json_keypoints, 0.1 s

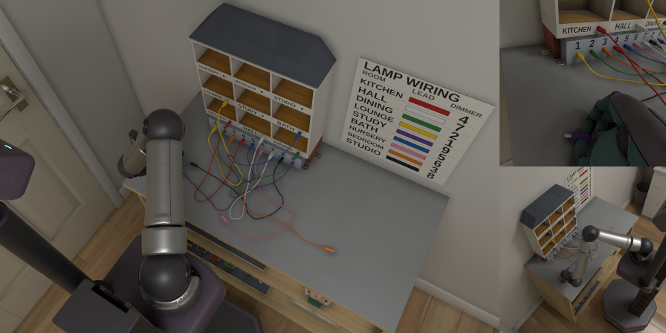R 476 376 -3, 36 35 -86, 70 -72 0, 2, tips 18 33 106, 18 58 108, 7 43 74, -10 40 66, -21 39 59. Base. Camera -88 -370 1327, 43 30 -85, 51 -86 -5
{"arm": {"points": [432.6, 334.2, 100.8, 468.3, 384.0, -3.0, 483.8, 368.1, -3.0], "thumb": [17.6, 33.5, 106.4], "index": [18.2, 58.3, 108.2], "middle": [6.6, 43.2, 73.7], "ring": [-9.6, 40.2, 65.9], "little": [-21.4, 38.9, 59.3]}, "base": [0.0, 0.0, 0.000]}

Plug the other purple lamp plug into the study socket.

{"arm": {"points": [432.5, 334.1, 108.8, 469.0, 383.1, 5.0, 482.9, 368.7, 5.0], "thumb": [19.6, 47.5, 99.4], "index": [21.2, 44.3, 100.2], "middle": [6.6, 43.2, 70.7], "ring": [-9.6, 40.2, 62.9], "little": [-20.4, 38.9, 57.3]}}
